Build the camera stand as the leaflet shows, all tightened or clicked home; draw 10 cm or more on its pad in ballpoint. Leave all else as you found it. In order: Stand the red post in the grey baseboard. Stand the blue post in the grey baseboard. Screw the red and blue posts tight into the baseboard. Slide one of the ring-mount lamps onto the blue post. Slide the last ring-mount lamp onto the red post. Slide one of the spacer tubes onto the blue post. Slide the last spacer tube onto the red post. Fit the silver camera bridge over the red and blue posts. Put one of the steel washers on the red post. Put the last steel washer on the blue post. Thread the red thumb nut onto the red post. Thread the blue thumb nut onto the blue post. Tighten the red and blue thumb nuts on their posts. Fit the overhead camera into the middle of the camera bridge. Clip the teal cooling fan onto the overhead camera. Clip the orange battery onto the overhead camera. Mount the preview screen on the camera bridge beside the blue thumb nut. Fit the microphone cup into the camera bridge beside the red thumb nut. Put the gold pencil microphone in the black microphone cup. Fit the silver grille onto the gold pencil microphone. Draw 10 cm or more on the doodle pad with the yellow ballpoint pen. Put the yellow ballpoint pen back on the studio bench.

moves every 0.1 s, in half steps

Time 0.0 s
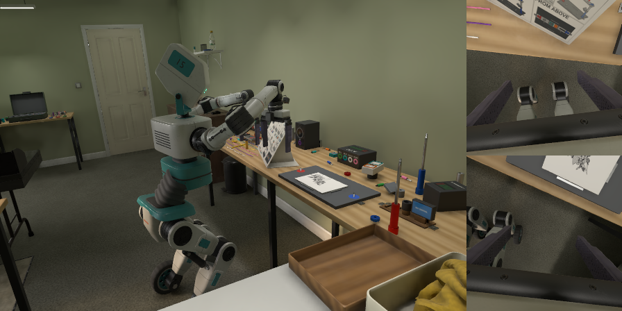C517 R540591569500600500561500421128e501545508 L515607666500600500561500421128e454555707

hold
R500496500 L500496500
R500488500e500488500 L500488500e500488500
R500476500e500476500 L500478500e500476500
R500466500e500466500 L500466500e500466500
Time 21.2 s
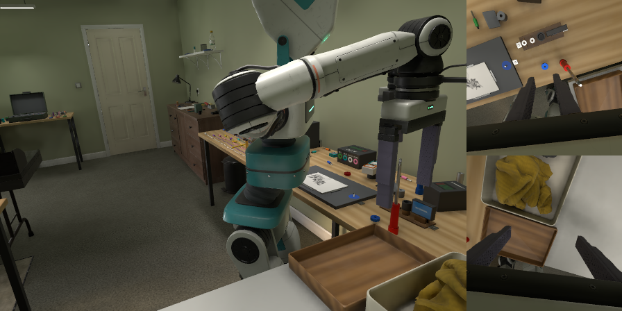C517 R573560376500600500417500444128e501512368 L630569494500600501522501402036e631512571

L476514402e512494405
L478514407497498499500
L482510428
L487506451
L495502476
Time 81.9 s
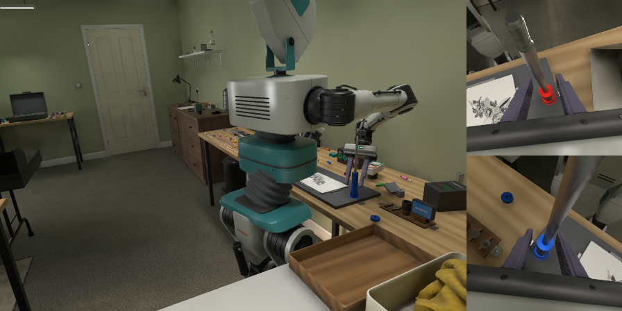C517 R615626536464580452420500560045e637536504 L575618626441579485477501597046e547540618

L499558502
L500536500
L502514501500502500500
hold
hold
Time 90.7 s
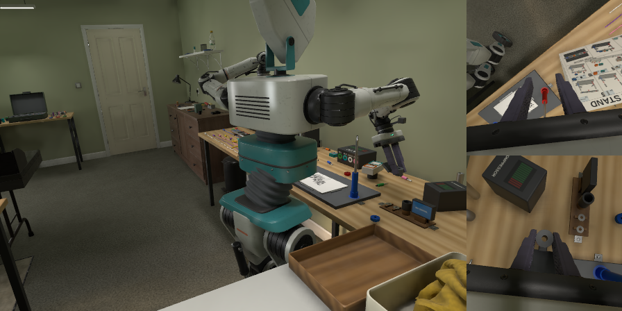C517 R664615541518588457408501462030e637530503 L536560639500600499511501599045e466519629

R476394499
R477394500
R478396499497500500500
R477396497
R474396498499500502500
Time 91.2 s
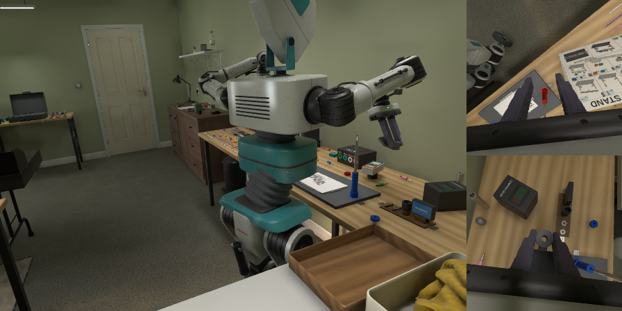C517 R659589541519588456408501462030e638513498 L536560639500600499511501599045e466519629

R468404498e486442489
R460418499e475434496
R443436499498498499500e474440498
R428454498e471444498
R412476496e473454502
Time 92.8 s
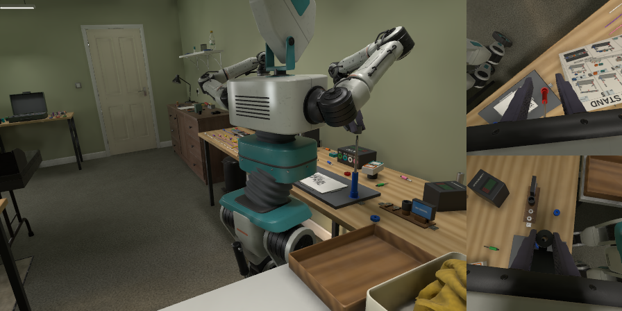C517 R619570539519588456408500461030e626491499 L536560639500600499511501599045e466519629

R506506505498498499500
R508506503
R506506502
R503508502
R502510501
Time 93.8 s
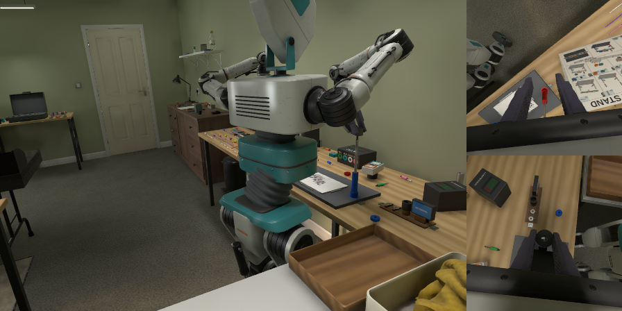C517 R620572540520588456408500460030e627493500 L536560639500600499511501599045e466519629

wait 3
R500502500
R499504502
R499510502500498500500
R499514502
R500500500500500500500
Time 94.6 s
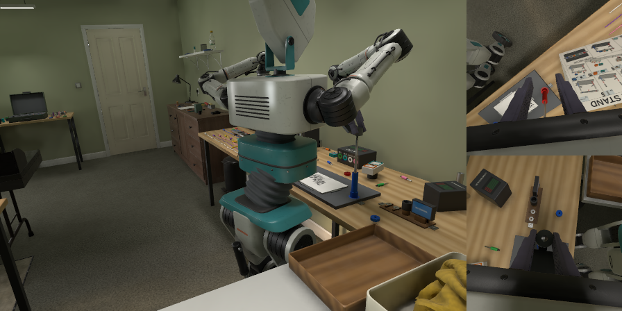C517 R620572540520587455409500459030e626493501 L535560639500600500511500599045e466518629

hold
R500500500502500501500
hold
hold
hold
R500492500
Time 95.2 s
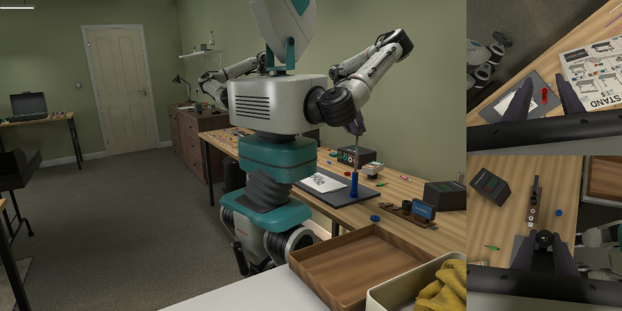C517 R620572540520588456409500459030e627493500 L536560639500600499511501599045e466519629

R500484500
R500486500
hold
hold
hold
R498502499
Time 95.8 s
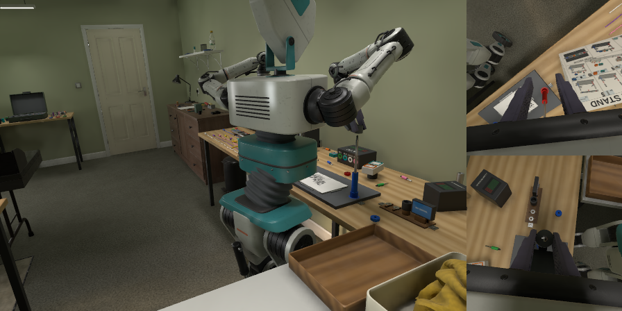C517 R620569540520588456409500459030e626492500 L536560639500600499511501599045e466519629

R495504496500502500500
R494506495
R495508496
R497508498
R498508499
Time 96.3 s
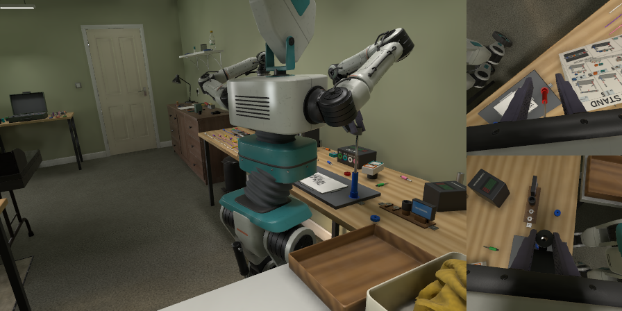C517 R619571539519588456408500460030e627492500 L536560639500600499511501599045e466519629

R498508499
R500510500
R500510500
R499510502
R499510502
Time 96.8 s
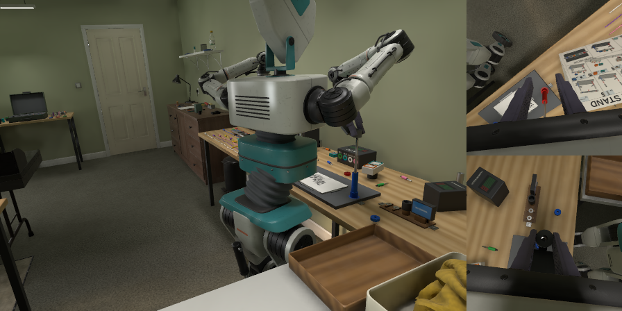C517 R619574539519588456408500460030e627493500 L536560639500600499511501599045e466519629

R500510500
R500510500
R500508500
R500508500
R500510500
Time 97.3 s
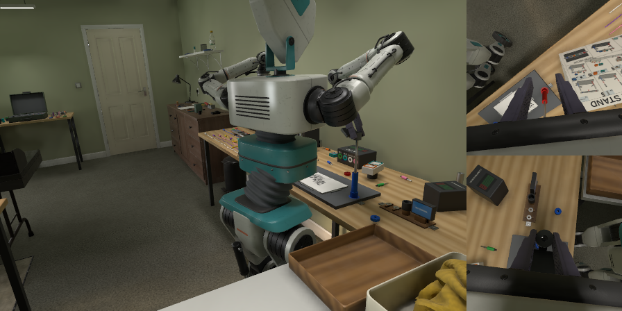C517 R618576539519588456408500460030e628495501 L536560639500600499511501599045e466519629

R500508500
hold
hold
hold
R500518500
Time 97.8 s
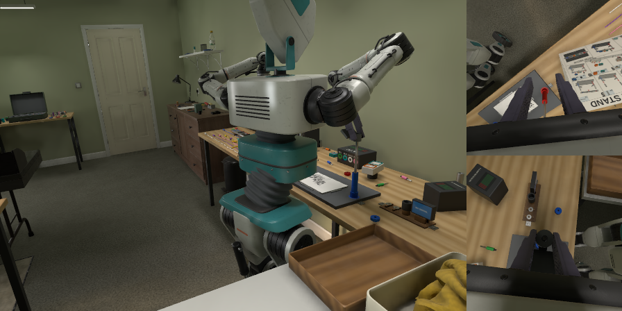C517 R618577539519588456408500460030e628495501 L536560639500600499511501599045e466519629

R500540500
R500556500
R502564501
R500568500
R500570500e504532518
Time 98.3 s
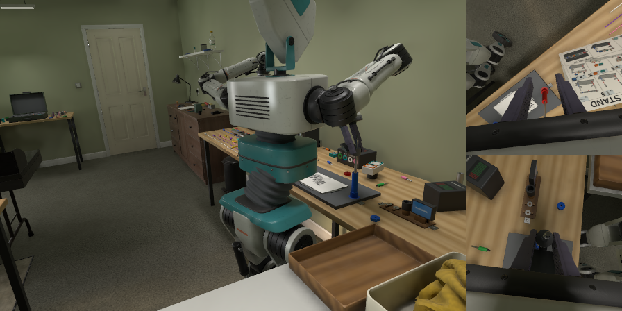C517 R619594539519588456408500460030e630503505 L536560639500600499511501599045e466519629

R499570502502500501500e501532518
R499566502
R500556500
R500542500
R500530500
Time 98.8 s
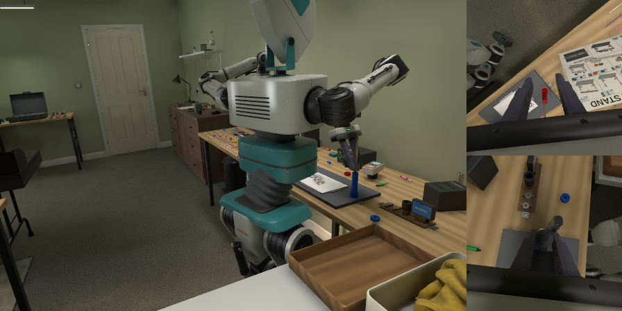C517 R619610539519588456408500460030e630512509 L536560639500600499511501599045e466519629

R500518500
R500508500
R500502500
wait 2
R500500500500500500521
hold
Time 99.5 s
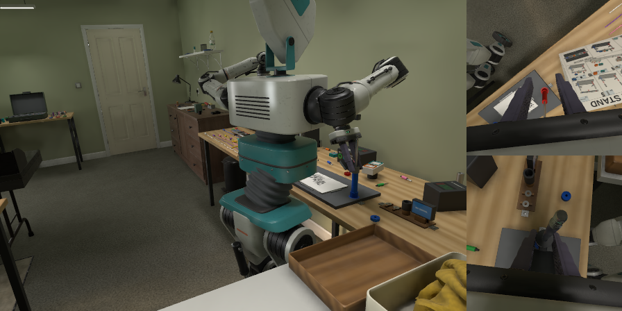C517 R618611539519588456408500460030e630513510 L536560639500600499511501599045e466519629

hold
hold
hold
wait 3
R494484511
R491466521
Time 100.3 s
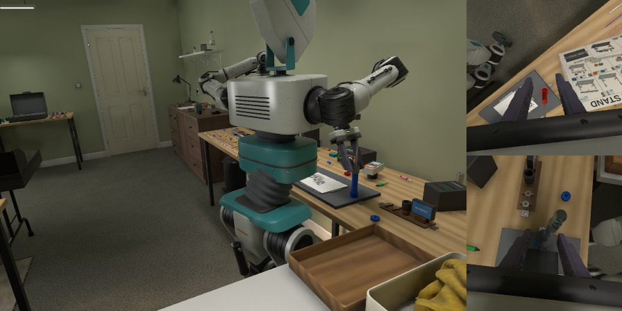C517 R618610540519588456408500460051e630513510 L536560639500600499511501599045e466519629

R489452527
R488446526502500501500
R491432515505500504500
R496420502509500505500
R498410493512500504500
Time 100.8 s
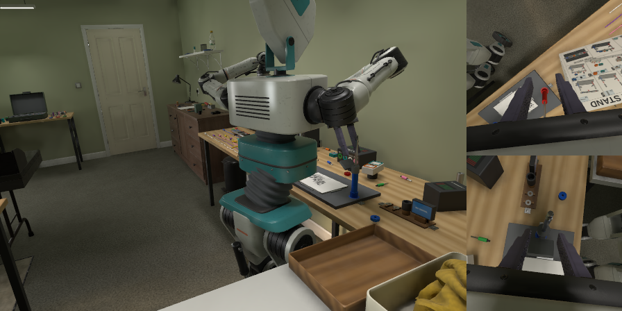C517 R616593545517590460408500460051e628504507 L536560639500600499511501599045e466519629

R500406490514500505500e510442442
R501410483514502508500e510446435
R502418474514502508500
R505434461514500505500
R506452446514500505500
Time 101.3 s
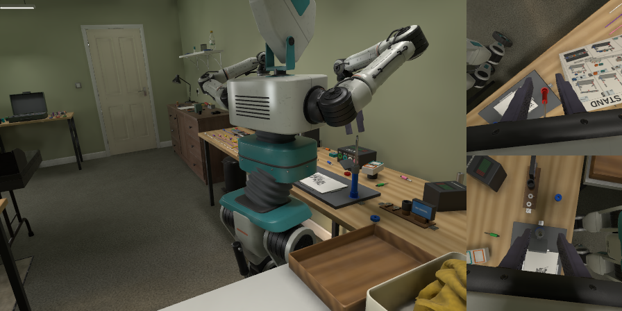C517 R616570539512596473408500460051e632491487 L536560639500600499511501599045e466519629

R507470432512500507500
R509484419512500507500
R511496410512500507500
R510500405512500507500e510524366
R510504405512500507500
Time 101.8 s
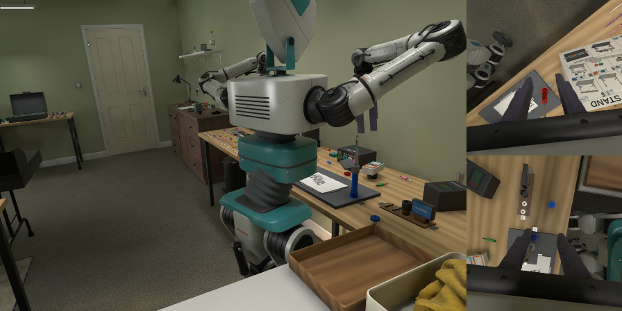C517 R619566517506599487408500460051e637493454 L536560639500600499511501599045e466519629

R510510409512500507500
R510524422511500506500
R509536439511502506500
R506540459509502505500
R503534477505500504500
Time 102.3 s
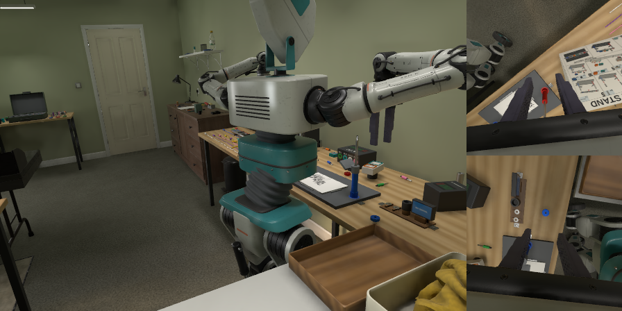C517 R621573498500600499408500461051e634510425 L536560639500600499511501599045e466519629

R500520490
R500506497
hold
hold
B499500500
B490500500
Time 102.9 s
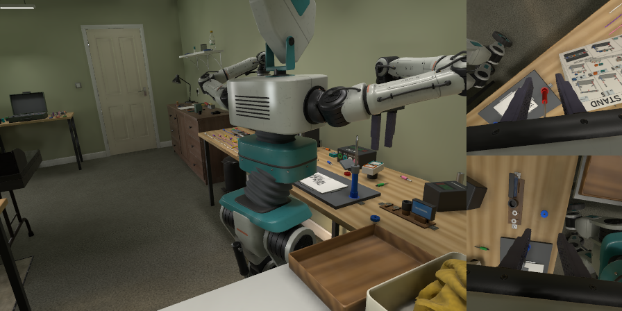C517 R621575496499600499408499460051e634512423 L536560639500600499511501599045e466519629

B476500500
R497498498501500498500 B465500500
B465500501
B475500501
B491500501
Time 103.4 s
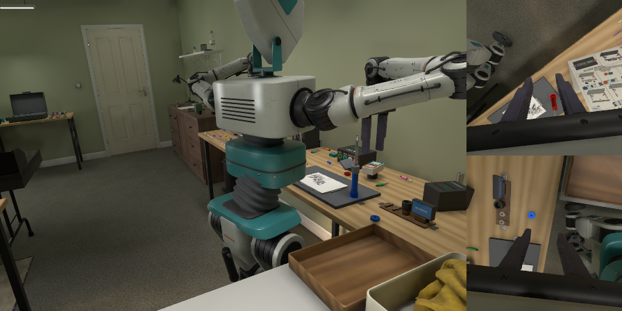C517 R609575487500600500408500460051e622512414 L523560630500600500510500599045e454519619

B501500505
B503500512
B501500520
B500500528
L497500500 B499500535
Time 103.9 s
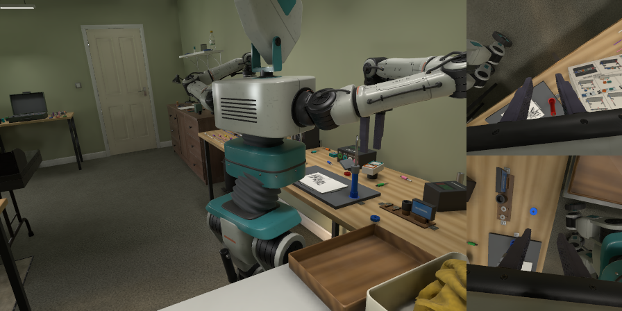C517 R609575493500600500411500455051e627512420 L516560630500600500505501600045e447519616

B500500542
R499500501 B500500548
B500500554
B499500559
L499500498 B500500564
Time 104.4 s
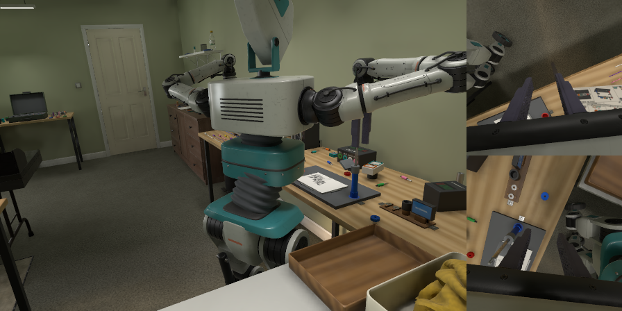C517 R608575510500600500420500441051e639512444 L493560629500600499488501599045e425519601

B500500569
L498500501 B500500573
B500500576
B500500578
B500500580
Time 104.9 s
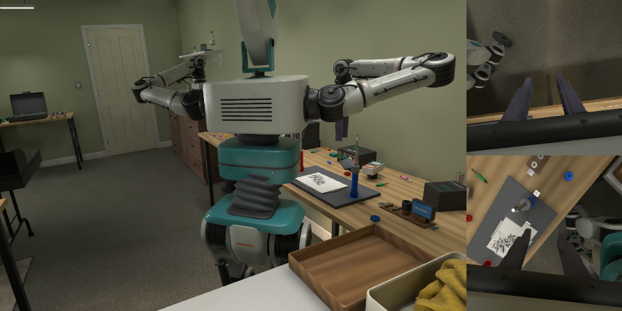C517 R599575538500600499441500419051e648512481 L452560617500600499459501591045e398519572

B500500582
B500500583
B500500583
B500500582
B500500580
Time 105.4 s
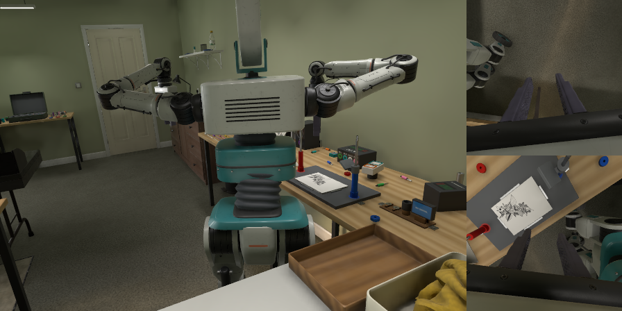C517 R581575563500600499469500405051e645512524 L417560592500600500432501573045e379519533

B500500578
B500500576
B500500572
B500500568
B500500564
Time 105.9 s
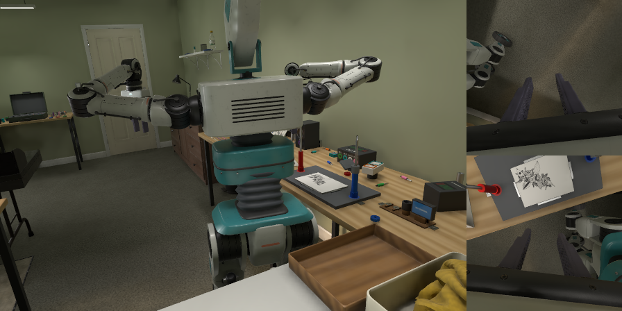C517 R559575579500600500497500400051e631512561 L393560561501600500414501551045e374519494

B500500559
B500500553
L502500501 B500500546
B500500540
B500500534
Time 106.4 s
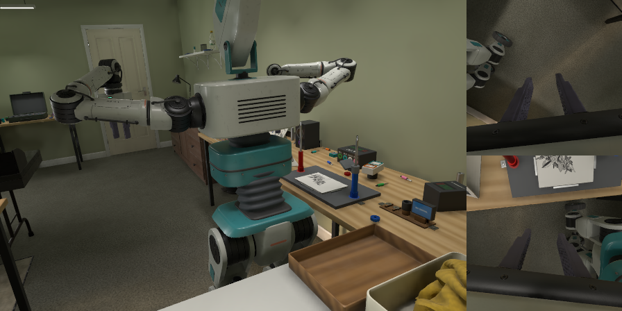C517 R541575587501600500517500401051e616512582 L383560537501600500406501534045e376519467

B500500527
B500500519
R502500501 L501500503 B500500512
hold
B504500500
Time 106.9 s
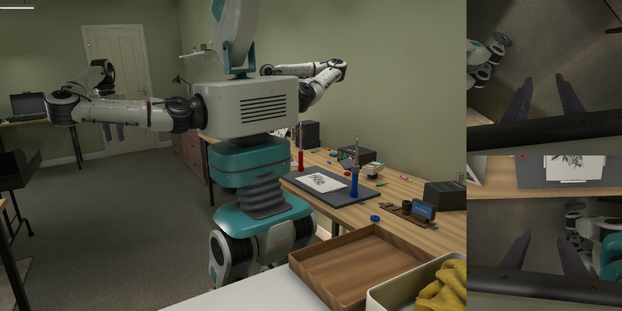C517 R535575589500600500523500403051e610512589 L380560529501600500404501527045e378519459

B511500499
B518500500
B526500500
B533500500
B540500500
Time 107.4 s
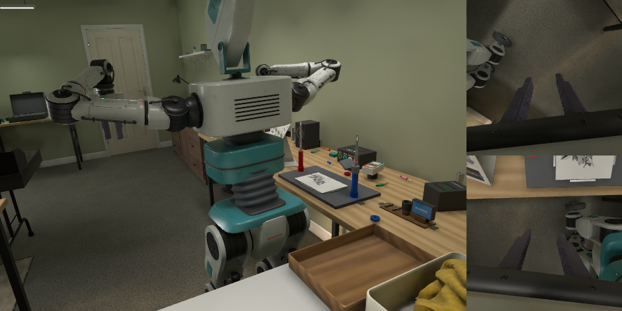C517 R530575598500600500523500403051e605512599 L375560539500600500404500528045e373519469

B546500500
B551500500
B556500499
B560500499
B564500500
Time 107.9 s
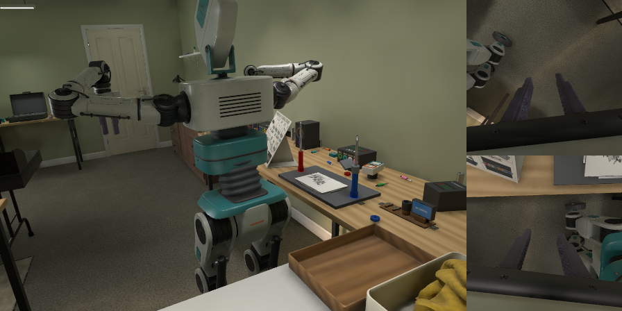C517 R517575624500600500523500403051e592512624 L362560565500600500404500528045e360519495

B567500500
R500500500 B569500499
B570500499
B571500499
B570500500
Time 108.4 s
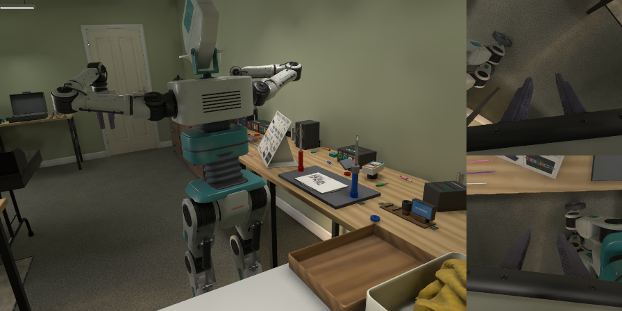C517 R499575658500600500523500403051e574512658 L344560599500600500404501528045e342519529

B569500500
B567500499
B565500499
B561500500
B557500500
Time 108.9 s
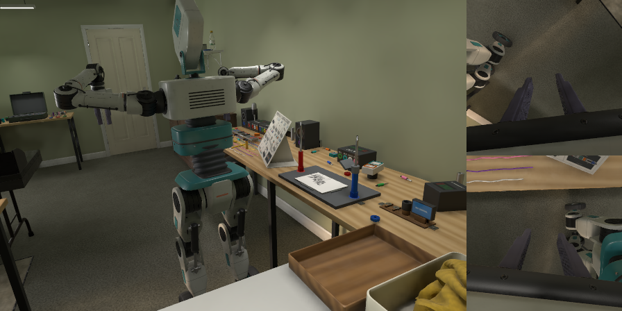C517 R483575690500600500523500403051e557512690 L327560632501600499404501528045e325519561

B552500499
B546500499
B540500500
B533500500
B526500500
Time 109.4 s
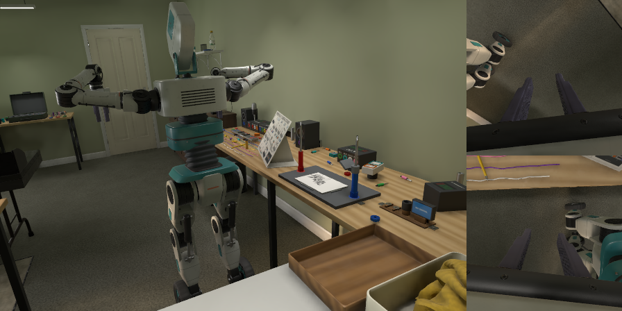C517 R471575712500600500523500403051e546512711 L316560654501600499404501528045e314519583

B519500500
B512500500
B505500499
B502500495
B503500488
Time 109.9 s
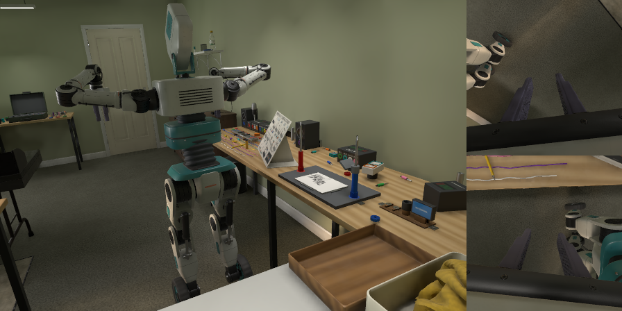C517 R469575717500600500522500402051e544512716 L313560659501600500404501529045e311519589

B507500479
L500500504 B510500470
B513499462
R503500499 B515499454
B516499447
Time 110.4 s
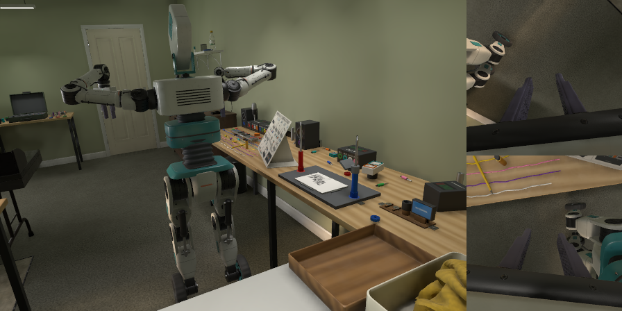C517 R477575718500600500512500401051e553512708 L316560677501600500408501539045e305518611

B518499440
L499500502 B520499434
L501500502 B522499430
B523498426
B524498423
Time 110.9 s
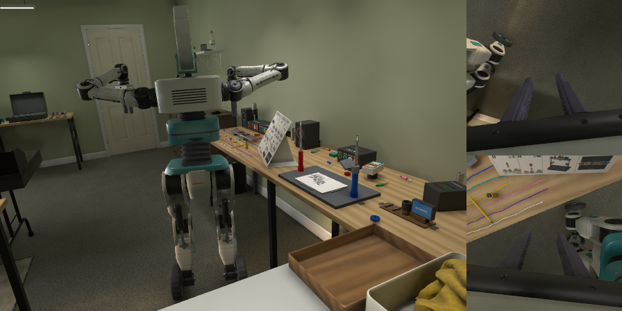C517 R498575717500600500484500401051e567512688 L332560722500600499422501562045e303518658

B524498420
B524498419
B524498419
B524499420
B524499422
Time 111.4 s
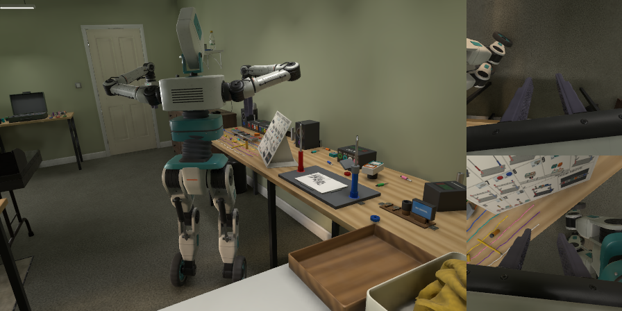C517 R520575709500600500455500411051e577512660 L363560764500600499445501583045e316518712

L500500500 B524498425
B522498429
B520499433
B519499438
B517499444
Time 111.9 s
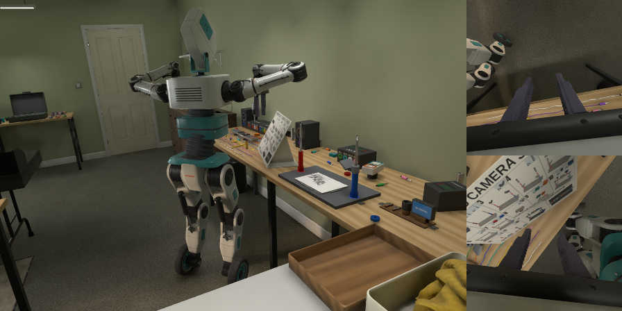C517 R536575697500600500433500426051e578512635 L400560792500600499469501595045e341518754

B515499452
B513500459
L497500499 B510500467
B507500475
R500500500 L497500500 B505500484
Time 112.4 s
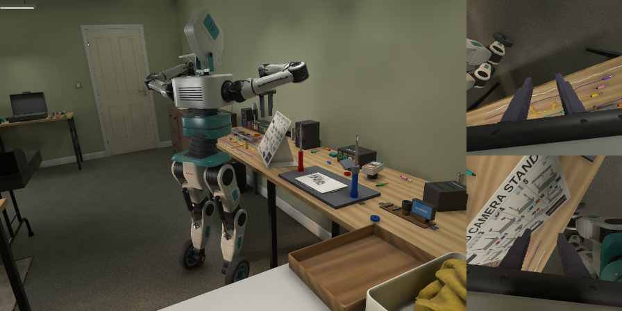C517 R544575689500600500423500437051e576512621 L423560803500600499483501599045e359518774

R498500501 L496498498 B502500493
R500500503 L497500500
hold
hold
hold
